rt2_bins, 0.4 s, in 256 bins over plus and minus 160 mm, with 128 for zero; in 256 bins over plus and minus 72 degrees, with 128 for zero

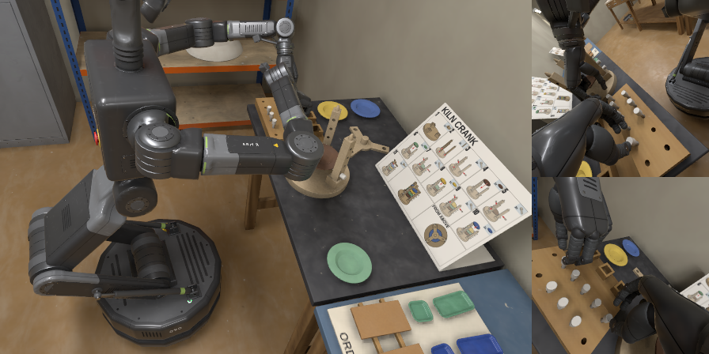R 533 32 905, 0 0 -100, 98 18 0, 21, tips 15 29 124, 24 64 125, 7 65 125, -10 41 66, -21 39 59. L 553 187 902, 2 0 -100, 28 96 1, 21, tips 15 -29 125, 23 -65 125, 6 -64 126, -10 -40 66, -22 -39 59. Base. Camera -35 -819 1669, 35 59 -73, 91 -40 11

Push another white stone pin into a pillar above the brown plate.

0 126 129 107 128 128 128 198 128 128 128 128 128 128 128 128 128 128 128 128 128 128 128 131 130 109 127 130 129 199 128 128 128 128 128 128 128 128 128 128 128 128 128 128 128 128 128 128
